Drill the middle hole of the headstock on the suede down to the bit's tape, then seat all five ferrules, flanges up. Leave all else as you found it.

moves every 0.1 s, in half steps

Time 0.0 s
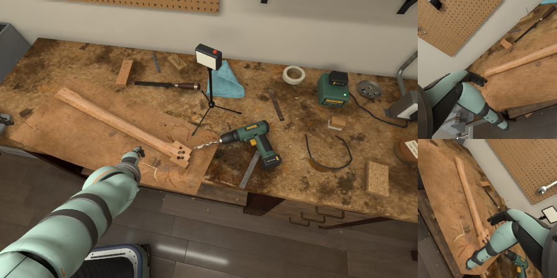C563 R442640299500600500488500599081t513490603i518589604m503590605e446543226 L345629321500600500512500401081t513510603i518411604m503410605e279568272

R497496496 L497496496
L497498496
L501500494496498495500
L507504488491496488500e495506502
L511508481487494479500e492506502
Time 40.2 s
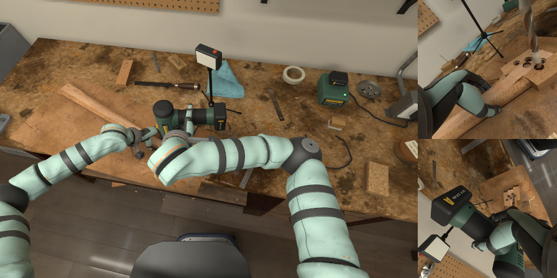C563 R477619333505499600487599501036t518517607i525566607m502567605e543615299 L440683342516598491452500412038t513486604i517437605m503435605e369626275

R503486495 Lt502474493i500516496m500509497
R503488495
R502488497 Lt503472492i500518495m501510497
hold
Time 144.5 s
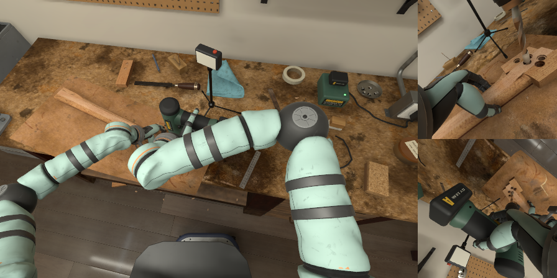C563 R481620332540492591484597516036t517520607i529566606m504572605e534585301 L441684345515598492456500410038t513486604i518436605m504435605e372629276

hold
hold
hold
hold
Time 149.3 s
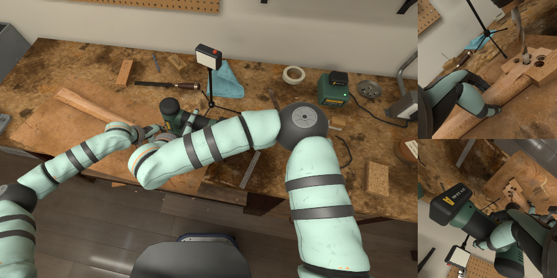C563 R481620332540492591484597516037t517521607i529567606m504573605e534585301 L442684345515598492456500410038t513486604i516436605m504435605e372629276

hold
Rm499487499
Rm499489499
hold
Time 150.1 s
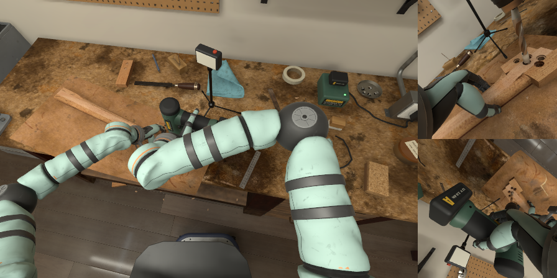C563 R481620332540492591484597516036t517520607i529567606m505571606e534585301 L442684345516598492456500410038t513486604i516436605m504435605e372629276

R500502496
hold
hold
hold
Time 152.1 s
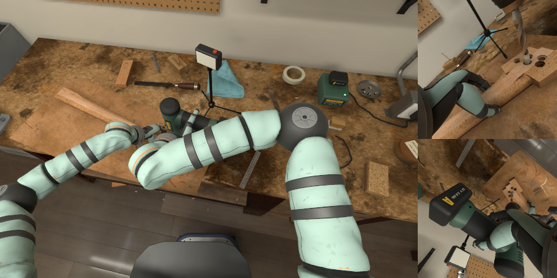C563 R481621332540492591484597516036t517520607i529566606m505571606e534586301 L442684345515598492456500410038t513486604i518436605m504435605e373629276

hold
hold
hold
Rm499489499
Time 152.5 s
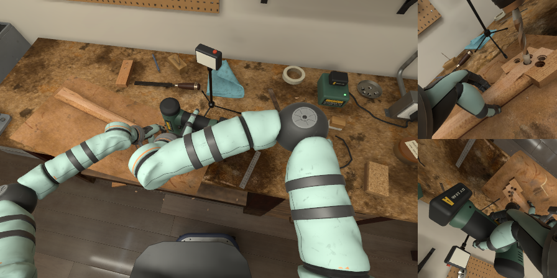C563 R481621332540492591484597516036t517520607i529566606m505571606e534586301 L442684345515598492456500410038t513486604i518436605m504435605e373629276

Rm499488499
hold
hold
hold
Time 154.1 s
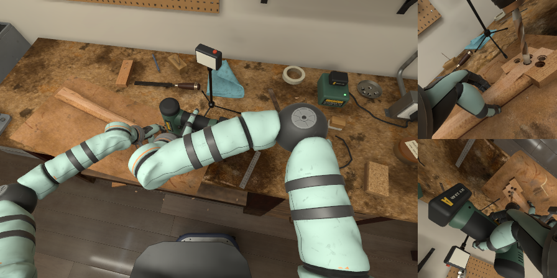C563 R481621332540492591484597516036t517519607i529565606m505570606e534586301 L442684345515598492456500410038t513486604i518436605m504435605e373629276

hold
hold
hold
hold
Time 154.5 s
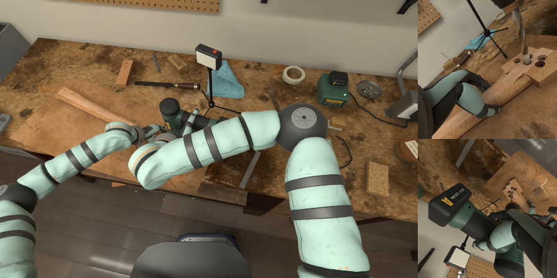C563 R481621332540492591484597516036t517519607i529565606m505570606e534586301 L442684345515598492456500410038t513486604i518436605m504435605e373629276

hold
hold
hold
hold
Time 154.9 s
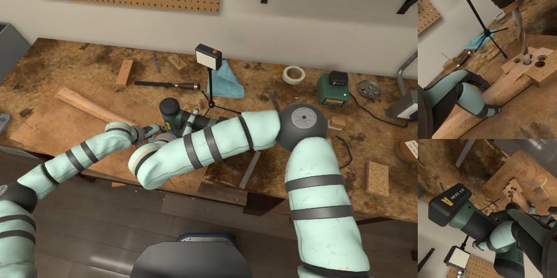C563 R481621332540492591484597516036t517519607i529565606m505570606e534586301 L442684345515598492456500410038t513486604i518436605m504435605e373629276

hold
hold
hold
hold
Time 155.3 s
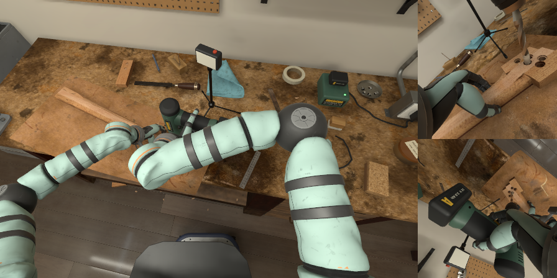C563 R480621332540492591484597516036t517519607i529565606m505570606e534586301 L442684345515598492456500410038t513486604i518436605m504435605e373629276

hold
hold
R500504496
hold
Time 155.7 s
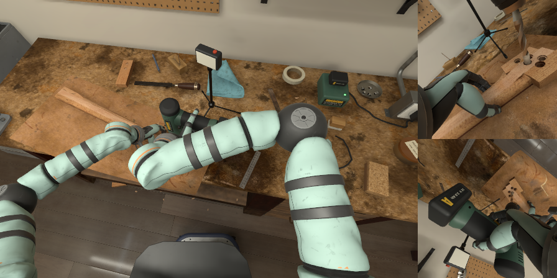C563 R480621332540492591484597516036t517519607i529565606m505569606e534586301 L442684345515598492456500410038t513486604i518436605m504435605e373629276

hold
hold
Lt507466489
hold
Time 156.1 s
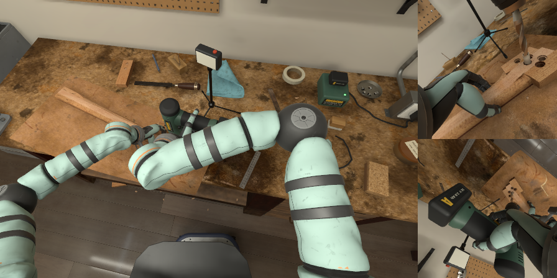C563 R480621332540492591484597516036t517519607i529565606m505569606e534586301 L442684345515598492456500410038t513486604i518436605m504435605e373629276

hold
hold
hold
hold
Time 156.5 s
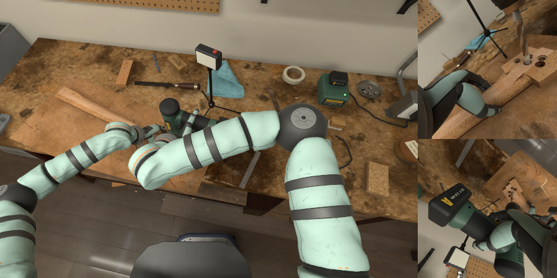C563 R480621332540492591484597516036t517519607i529565606m505569606e534586301 L442684345515598492456500410038t513486604i518436605m504435605e373629276

hold
hold
hold
hold
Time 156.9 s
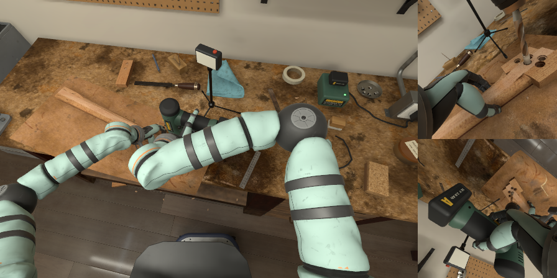C563 R480621332540492591484597516036t517519607i529565606m505569606e534586301 L442684345515598492456500410038t513486604i518436605m504435605e373629276

hold
hold
hold
hold
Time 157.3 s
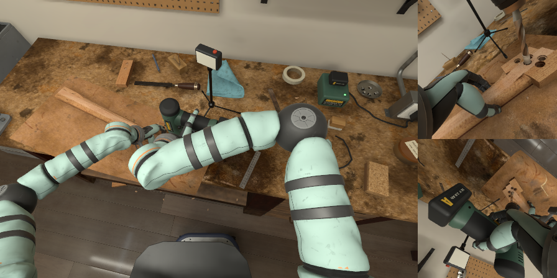C563 R480621332540492591484597516036t517519607i529565606m505569606e534586301 L442684345515598492456500410038t513486604i518436605m504435605e373629276

hold
hold
hold
hold
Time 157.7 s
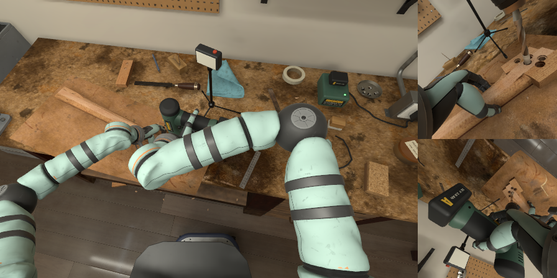C563 R480621332540492591484597516036t517519607i529565606m505569606e534586301 L442684345515598492456500410038t513486604i518436605m504435605e373629276

hold
hold
hold
hold
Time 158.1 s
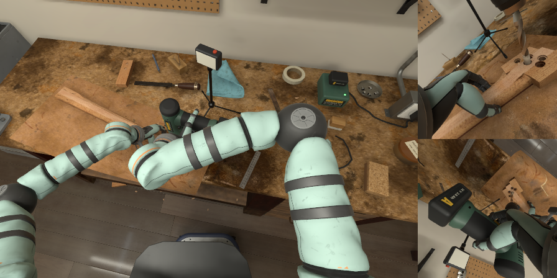C563 R480621332540492591484597516035t517519607i529565606m505569606e534586301 L442684345515598492456500410038t513486604i518436605m504435605e372629276

hold
hold
hold
hold
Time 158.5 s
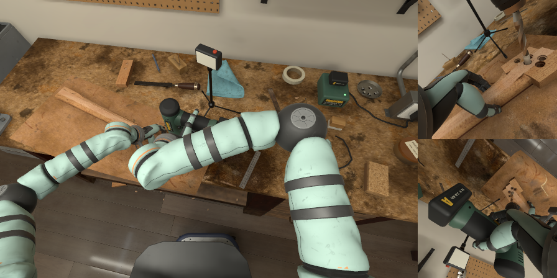C563 R480621332540492591484597516035t517519607i529565606m505569606e534586301 L442684345515598492456500410038t513486604i518436605m504435605e372629276

hold
hold
hold
hold
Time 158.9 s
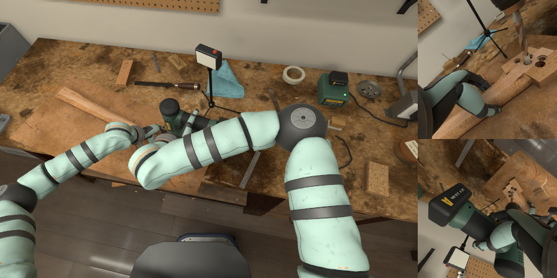C563 R480621332540492591484597516035t517519607i529565606m505569606e534586301 L442684345515598492456500410038t513486604i518436605m504435605e372629276

hold
hold
R502498497500502504500
R502494497502502508500
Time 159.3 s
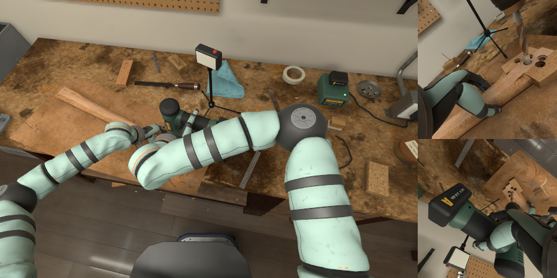C563 R481621332540492591483597516035t517519607i529565606m505570606e534586301 L442684345515598492456500410038t513486604i518436605m504435605e372629276

R500492496502500508500
R500488496502500508500
R502486497
R503484495500502504500
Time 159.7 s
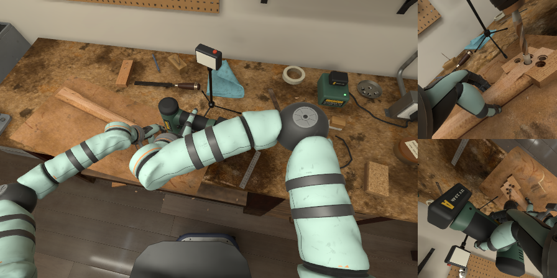C563 R480620332540492591479596518035t514521606i529566606m505572606e535586301 L442684345516598492456499410038t514486604i519436605m504435605e372629276

Ri490472493m498486499
hold
hold
Ri490471492m500509500
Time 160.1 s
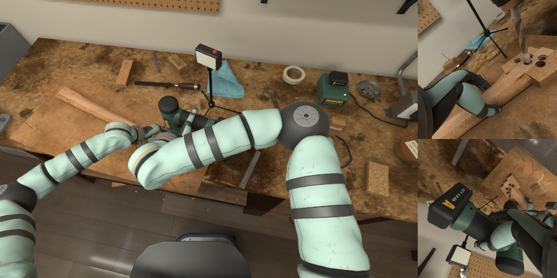C563 R480620332541492591479596518036t514521606i530566606m505573606e534585301 L442684345516598492456500410038t514486604i519436605m504435605e372629276

Rm501523499
Rt507542480i489470492m501531493
Rt506538481i487467492m499531487
Rt506537482m496529483
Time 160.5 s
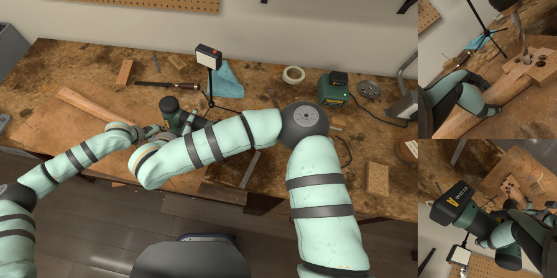C563 R480620332541492591478596518049t516526606i532570606m510604602e535585301 L442684345516598492456499410038t514486604i519436605m504435605e372629276

Rm492524483
Ri486465492m487514490
Rm484499502
R502494497
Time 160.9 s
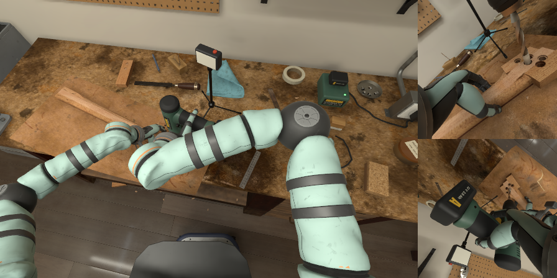C563 R480620332541493591478596518059t516526606i531570606m507624590e535585301 L442684345516598492456499410038t514486604i519436605m504435605e372629276

hold
hold
R504488497
R504482497
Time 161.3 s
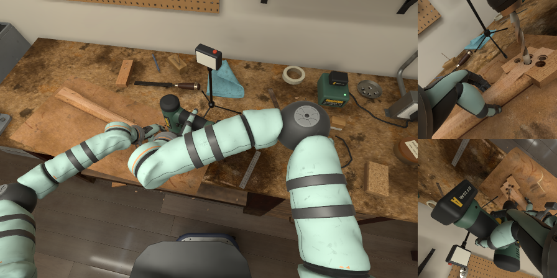C563 R480619332541493591479596517059t516526606i531570606m506623591e535585301 L442684345516598492456499410038t514486604i519436605m504435605e372629276

R502476497
R502474497
R504472497
R504468497
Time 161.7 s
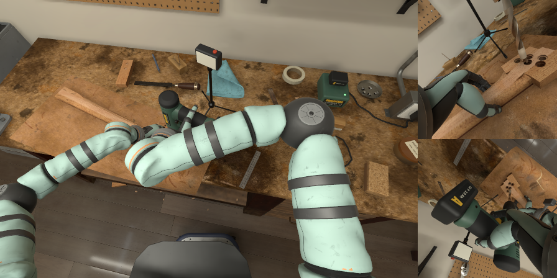C563 R480615332541493591479596517059t516525606i530571606m505623591e535581300 L442684345516598492456500410038t514486604i519436605m504435605e372629276

R504460497
R502454497
R503466495
hold
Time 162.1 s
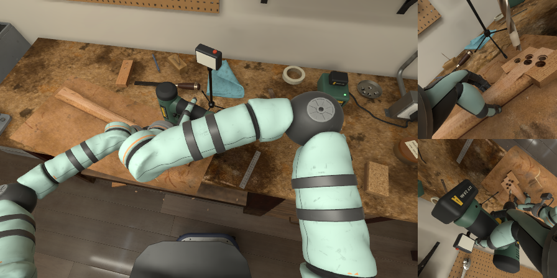C563 R481608332541493591479596517059t517525606i530571606m504623591e536576299 L442684345516598492456500410038t514486604i519436605m504435605e372629276

hold
hold
R502472497e503498499 Lt504482497i499512498m499508498
R507450499498500503500e513492498 Lt500499500i500500501m500501500
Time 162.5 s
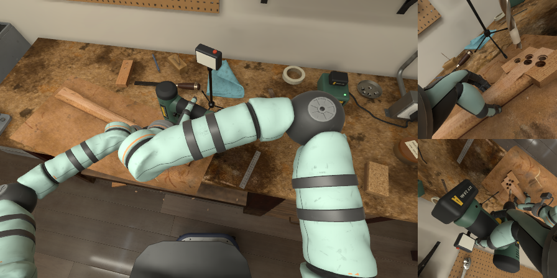C563 R481606332541493591479596517059t516525606i530571606m504623591e536576299 L442684345516598492456500410038t514487605i518436605m504435605e372629276

R528458507491504511500e536494497 Lt500501500i500499500m500499500
R550476512486510522500e556510499 Lt500501500i500499500m500498500
R562494516481512526500e569528500 Lt500501500i500498500m500498500
R563508519481512526500e570534498 Lt500502500i500498500m500498500
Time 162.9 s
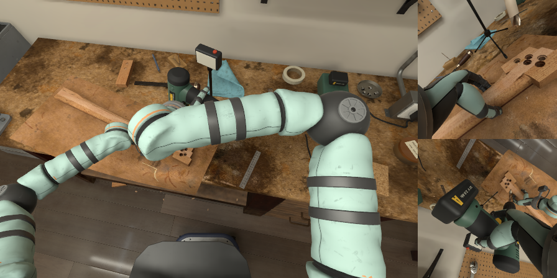C563 R490602335546508588468594509059t517525606i530571606m504623592e547577299 L442684344516598492457500410044t513489605i519433606m504433606e372629276

R563518519479512525500 Lt500508499i500493499m500493499
R560520515479514525500 L501492498t500513499i500488499m500488499
R559524513481514526500 L500482496t500511500i499489500m499489500
R559526513480512528500 L500468496t500506500m499494500
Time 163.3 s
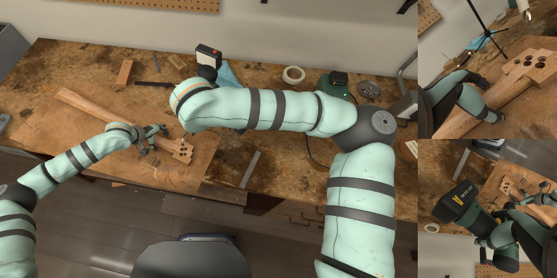C563 R503609340551530581452587498059t517525606i530571606m504623592e561584297 L442683345516598492457500410066t513500604i518422605m504422605e372628276

R559530510480512528500 L498462495t500501500
R559534510481512526500 L496458491
R556536511481512526500e549552477 L488450484501496503500
R554538510480512528500 L482442479501494503500
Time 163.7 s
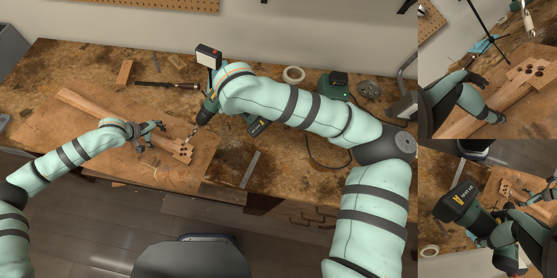C563 R516618343550551570436576490059t517525606i530570606m504622592e573594292 L440674343515599493458500409069t513501604i518420606m503420605e369623275

R553540507480512528500 L478436474501494503500
R550544505478512527500 L474434469502494505500
R547546506478512527500 L471436466502492505500
R545548505481512526500 L466440463502490505500
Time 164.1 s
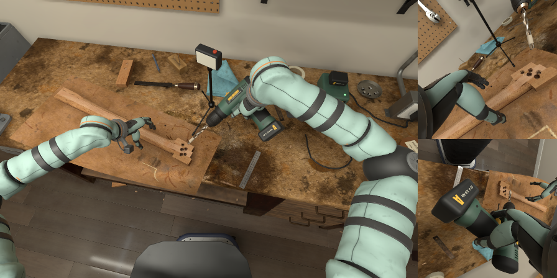C563 R527630346545571555422560486059t518525606i530570606m503622593e582603287 L435660337512599495463500407069t513501604i518420606m503420605e362614272

R545552502481512526500 L456452455502488505500
R543554501480512528500 L450464447502486508500
R538556501480512528500 L445470439501486510500
R535560499481512526500 L441472437501484510500
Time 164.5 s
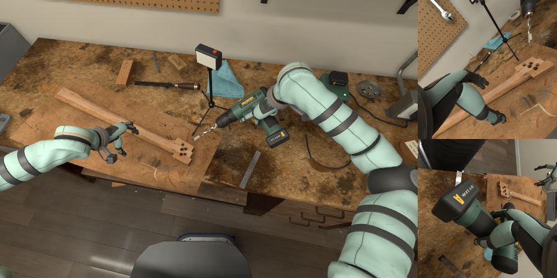C563 R537645347535586538411543486059t518524606i530570606m503621593e587612281 L424652326507600498473500404069t513501604i518420606m503420605e353604262

R531564497481512526500 L439474436501484510500
R530566496480512528500e497550485 L444478441501486510500
R526572494481512526500e492552486 L466486463502490505500
R523576492482510524500e491546488
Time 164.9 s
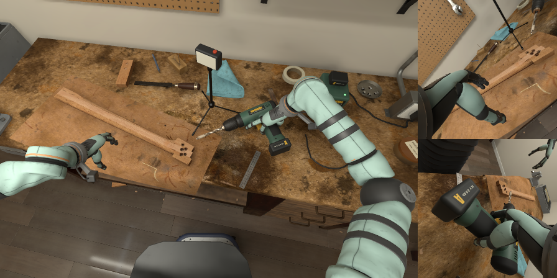C563 R544662346521595521403524489059t518524606i530570606m502621594e587622277 L413648315501600501483501402069t513501604i518420606m503420605e348595250

R519578486482510524500 L497498498
R513572480483510522500
R506538485492506514500m492498501
R500504491499502506500m491497502
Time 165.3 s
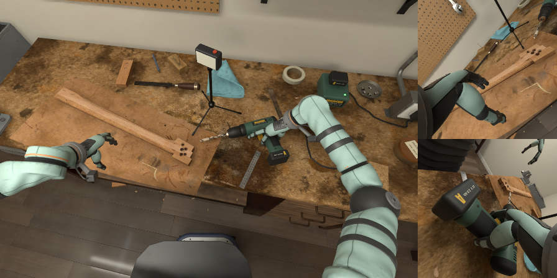C563 R547679343509599509401510494059t518523606i530569606m500620594e585630274 L413648316501600500483500401069t513501604i518420606m503420605e347594250

Rm490497502
Rt503540481m490496502
Rm491496502
Rt501541481m493495503
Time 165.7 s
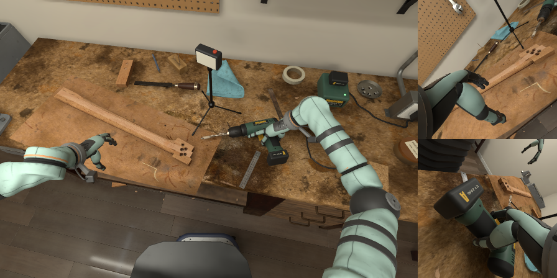C563 R547679343509599508401510494059t520522606i530569606m494619595e585630274 L413648315501600500483500401069t513501604i518420606m503420605e347594250

hold
hold
R497490498506492506500
R495490497509484509500
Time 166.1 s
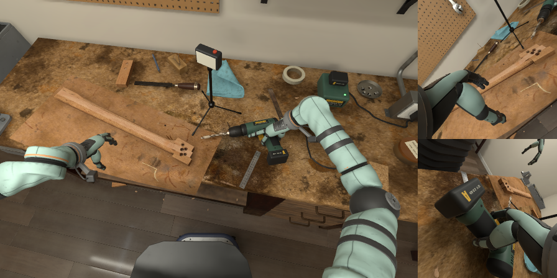C563 R546679343508599510401509492059t520521607i530568606m493619595e585631274 L413648315501600500483500401069t513501604i518420606m503420605e347594250

R493492496509484509500
R492496498507486508500
R497500498503490506500
R499500497
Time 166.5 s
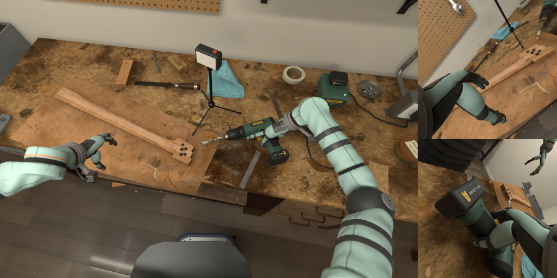C563 R545680344503599514402505481059t520521607i530568606m493619595e584632274 L413648315501600500483500401069t513501604i518420606m503420605e347594250

R499502497
R497502496
R498502495
R500502496
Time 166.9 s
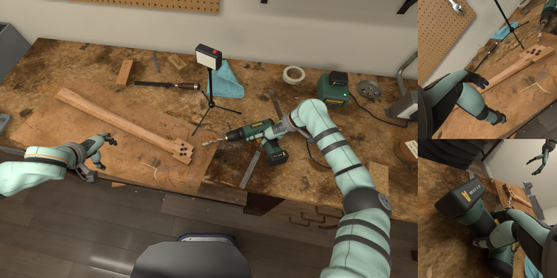C563 R545683343503599514402505481059t520521607i530568606m493619595e583633274 L413648315501600500483500401069t513501604i518420606m503420605e347594250

R499498497503500504500
hold
hold
R499498497499500502500t500533488i492475495m496497502
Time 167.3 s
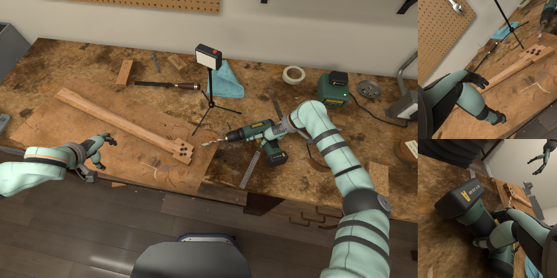C563 R545683344503599515402505481059t520521607i529568606m493619595e583634274 L413648315501600500483500401069t513501604i518420606m503420605e348594250

Rt500512498i498491500m499499501
Rt500499500i501500500m500499500
Ri501501500
Rt500500499i501502500m499500500
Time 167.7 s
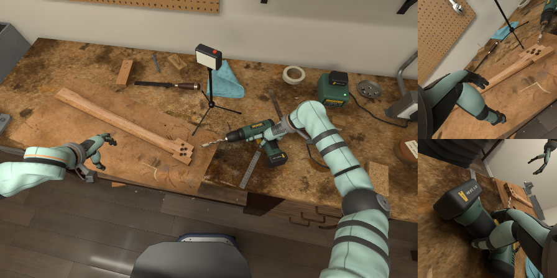C563 R545684344503599515402506481063t520518607i529570606m494618596e583634274 L413648315501600500483500401069t513501604i518420606m503420605e348595250

Rt500500499
Rt498496498i496503499m502491506
Rt495487498i492507499m506479511
Rt493475497i493511499m507470510
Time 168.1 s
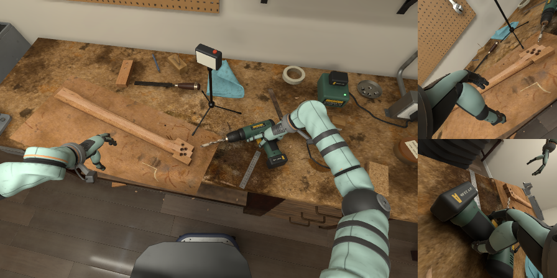C563 R545683343502599515402505481067t518513605i526574606m498611601e583634274 L413648315501600500483500401069t513501604i518420606m503420605e348595250

R501496498t495477498i494513499m507472504
R501484498t497484498i494514498m504477499
R500472500i494512497m502496499
R503466499500502500500i494506497
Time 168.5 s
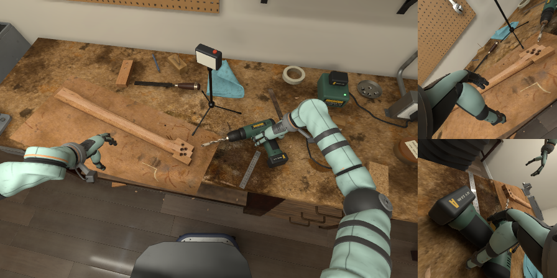C563 R545681344502599515402505481081t513489603i519591603m505585604e583633274 L413648315501600500483500401069t513501604i518420606m503420605e348595250

R503462495500506500500i498499500m499502501
R505452491500512500500i501497501
R509446491499518502500t500501500m499503500
R512444491498528503500
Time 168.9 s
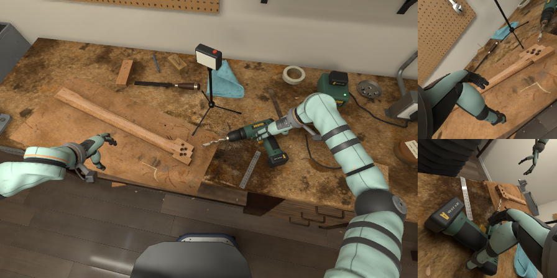C563 R546673343503599515401505488081t513489603i517590603m504587605e588629272 L413648315501600500483500401069t513501604i518420606m503420605e348595250

R514446487498534503500
R515454485500536504500
R515462485500538504500
R515468485498538503500
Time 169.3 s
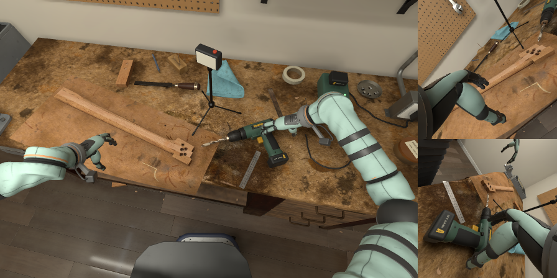C563 R549661340504599513402502518081t513490603i518589604m503589605e596624265 L413648315501600500483500401069t513501604i518420606m503420605e348595250

R514472487498536503500
R514476487498536503500
R516476488498536503500
R517476486498536503500
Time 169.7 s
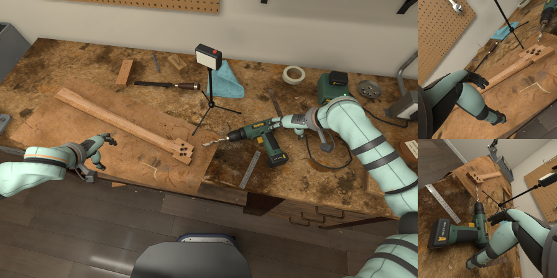C563 R553656338505599510410500545081t513490603i518589604m503589605e602620259 L413648315501600500483500401069t513501604i518420606m503420605e348595250

R515478485498538503500
R515478485501538503500
R514476487501536503500
R514476487498536503500
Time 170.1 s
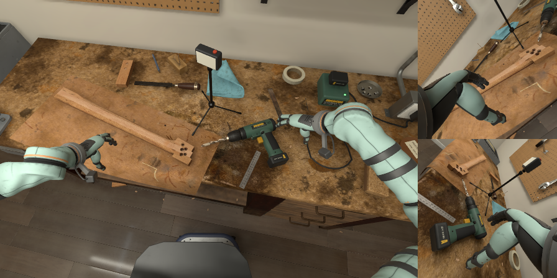C563 R556652335505600508427498568081t513490603i518589604m503589605e606615253 L413648315501600500483500401069t513501604i518420606m503420605e348595250

R515478485498536503500
R515478485498536503500
R515478485498538503500
R514478487498538503500
